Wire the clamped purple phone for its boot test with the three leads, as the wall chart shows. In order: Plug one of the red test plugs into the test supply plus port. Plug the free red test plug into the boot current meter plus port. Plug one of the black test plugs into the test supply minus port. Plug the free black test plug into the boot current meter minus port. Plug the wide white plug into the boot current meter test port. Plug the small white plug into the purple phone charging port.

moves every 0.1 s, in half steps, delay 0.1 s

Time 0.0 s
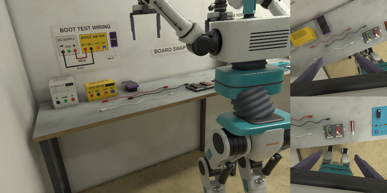C520 R605533542500600500599500516128e678478553 L501516536500600500599500516128e505465463

hold
B500500502
B500500506
B500500511
B500500517
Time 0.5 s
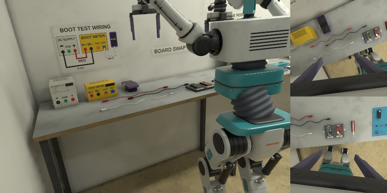C520 R604533542500600500598500517128e677478554 L500516534500600500598500517128e505465461

B500500523
L499500498 B500500528
B500500533
B500500538
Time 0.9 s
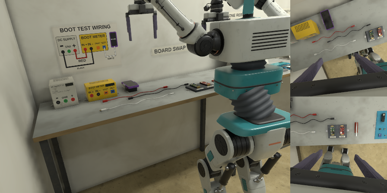C520 R597533540500600500597500526128e669478558 L495516523500600500597500526128e506466451

B500500543
B500500548
R497500499 L499500498 B500500553
B500500557
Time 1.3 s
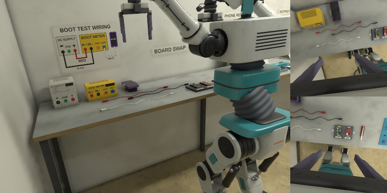C520 R588533537500600500593500538128e659478563 L489516507500600500593500538128e508466439

B500500561
B500500565
B500500568
B500500571
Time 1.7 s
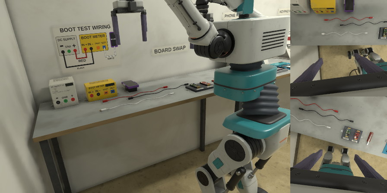C520 R575533529500600500584500555128e640478569 L483516481500600500584500555128e515466418

B500500574
B500500576
B500500578
B500500581
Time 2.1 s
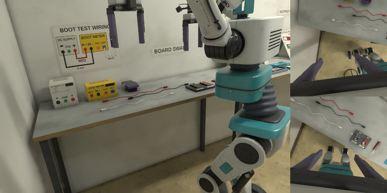C520 R560533516500600500566500575128e610478571 L484516445500600500566500575128e534466391

L500500498 B500500582
B500500583
B500500583
B500500584
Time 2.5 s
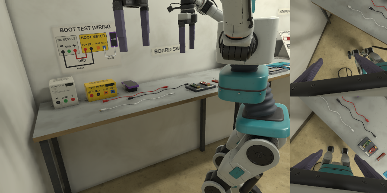C520 R551533501500600500548500588128e590478567 L493516415500600500548500588128e550466375

B500500583
B500500583
B500500582
B500500581
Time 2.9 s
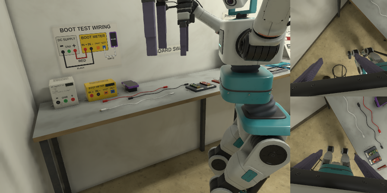C520 R544533480500600500521500598128e560478553 L513516381500600501521500598128e583466358

B500500579
B500500577
B500500575
B500500572
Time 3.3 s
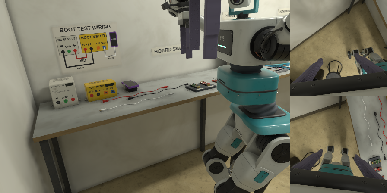C520 R543533462500600500497500600128e541478536 L537516358500600500497500600128e610466353

B500500569
B500500565
B500500562
L498500501 B500500558
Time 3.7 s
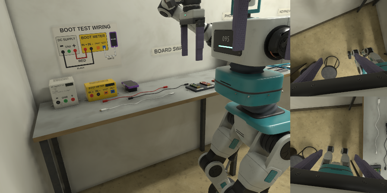C520 R545533448500600500478500598128e531478523 L558516345500600500478500598128e628466353

B500500553
B500500549
B500500545
B500500540
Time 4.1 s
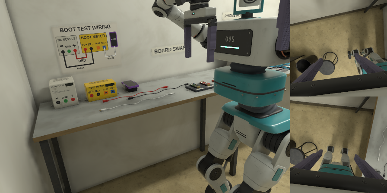C520 R550533435500600500461500592128e522478504 L581516336500600500461500592128e651466357

B500500534
R499500503 B500500529
L499500502 B500500524
B500500519
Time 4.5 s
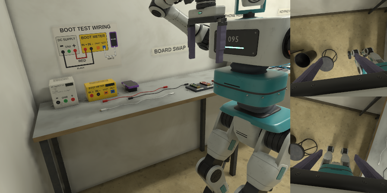C520 R553533430500600500454500589128e519478496 L592516333500600500454500589128e659466360

L498500500 B500500513
B500500507
B503500502
B513500500
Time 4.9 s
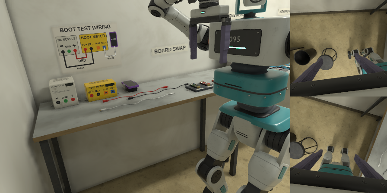C520 R554533427500600500451500587128e517478492 L596516333500600500451500587128e663466361

B528500500
B542500501
B551500501
B553500501
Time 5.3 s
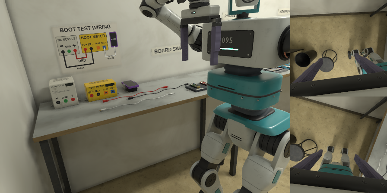C520 R539533419500600500450500587128e503478484 L582516324500600500450500587128e649466353

B548500501
B536500501
L502498502 B521500500
hold
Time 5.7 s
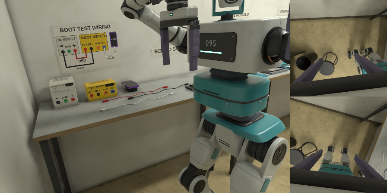C520 R524533410500600500450500587128e490478476 L567516316500600500450500587128e636466346

B500500495
B501500488
B504500481
B506500475
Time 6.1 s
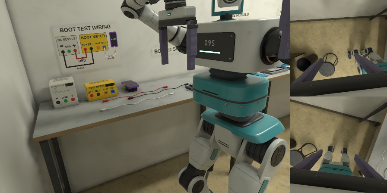C520 R523533412500600500452500588128e489478477 L564516316500600500452500588128e632465344

L498500500 B507500468
R501500502 B509500462
B510500456
B511499450
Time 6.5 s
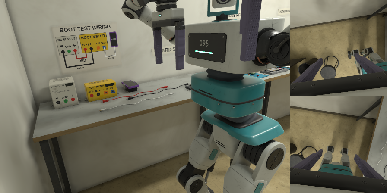C520 R515533419500600500464500593128e489478488 L543516319500600500464500593128e614465337

L498500501 B512499445
B513499440
B514499436
B515499432
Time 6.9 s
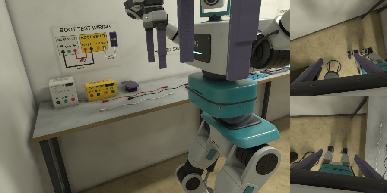C520 R506533431500600500481500598128e492478504 L514516327500600500481500598128e587465333

B516499428
B516499425
R500500503 B516499422
B517499420
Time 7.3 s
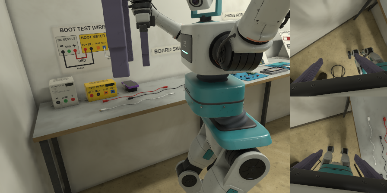C520 R497533448500600500505500600128e501478522 L481516345500600500505500600128e554465334

B518499419
L499500501 B518499418
B518498418
B518498418
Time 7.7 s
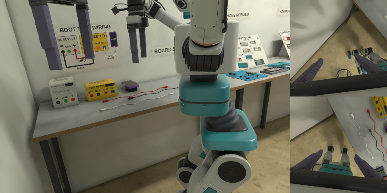C520 R492533466500600500527500596128e511478535 L454516369500600500527500596128e526465340

B517499419
B517499420
B517499422
B516499425
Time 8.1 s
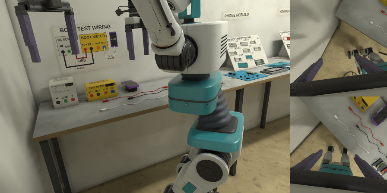C520 R492533489500600500552500585128e532478552 L429516407500600500552500585128e486465362

B515499428
B515499432
B514499436
R498500500 B513499440
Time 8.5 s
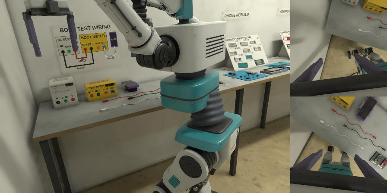C520 R497533507500600500569500572128e548478559 L417516440500600500569500572128e464465383

L500500498 B512499444
B511500450
B510500456
B508500462
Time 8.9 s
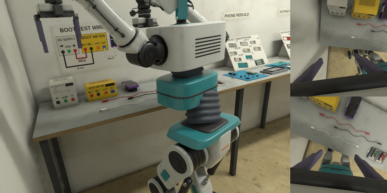C520 R502533518500600500580500560128e562478562 L413516465500600500580500560128e450465402

B507500468
L502500498 B505500474
B504500481
R500500498 L500500498 B503500488
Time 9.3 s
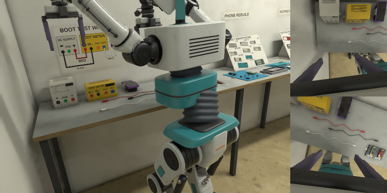C520 R506533524500600500585500553128e569478563 L413516478500600500585500553128e444465412

L500500498
hold
hold
hold
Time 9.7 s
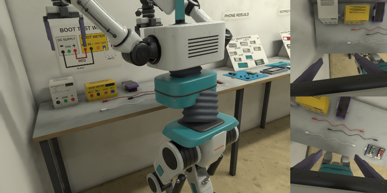C520 R506533525500600500585500553128e569478563 L413516479500600500585500553128e444466413

hold
hold
E495510
E488526
E483537
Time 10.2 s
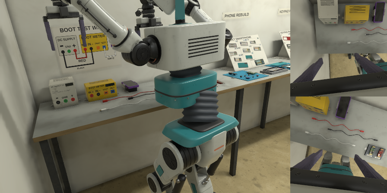C520 R506533525500600500585500553128e569478563 L413516479500600500585500553128e444466413

E485532
hold
hold
hold
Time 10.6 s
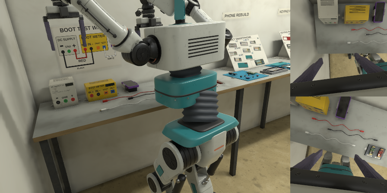C520 R506533525500600500585500553128e569478563 L413516479500600500585500553128e444466413

hold
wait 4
L497504503504496499500
L493508506510490498500
L490514511517484496500
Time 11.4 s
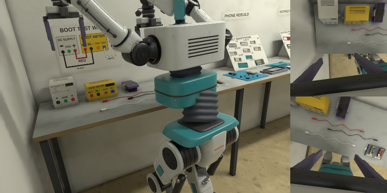C520 R506533525500600500585500553128e569478563 L412517480501600502584498555128e443467411

L488518517523480494500
L487520524527474493500
L487520532532470490500
L488522542537466484500
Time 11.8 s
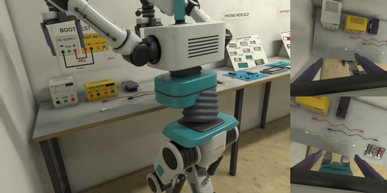C520 R506533525500600500585500553128e569478563 L410520483503598518575486565128e441472406

L490522552542464479500
L495516563543462473500
L503510571545462466500e470578472
L511506576544464460500e466592478
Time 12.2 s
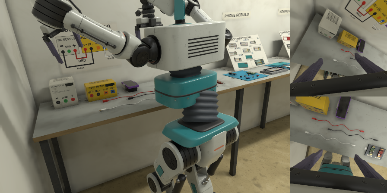C520 R506533525500600500585500553128e569478563 L408525496510584553545449573128e435490396

L519502578540468455500e463596491
L530496579535474450500e462596505
L542496576526482448500e464586519
L549502566515490451500e463580532
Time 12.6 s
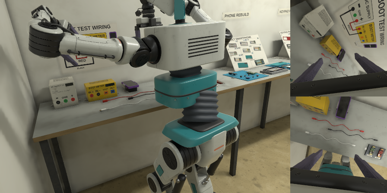C520 R506533525500600500585500553128e569478563 L414525514522560577505420560128e426510397

L554516550501496456500e463568542
L554534534487504464500e469558549
Re500498500 L554548519475508473500e469544557
L552552512467510482500e470530563
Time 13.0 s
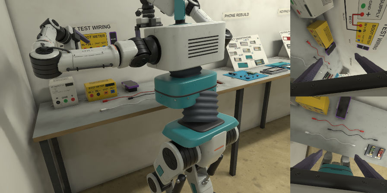C520 R506533525500600500585500553128e569478563 L426530524538553575480425563128e419523408

L551548508462512489500e472518571
L547546507460512496500e475504572
L542540504459508502500e480496575
L535532501459506508500e483488572
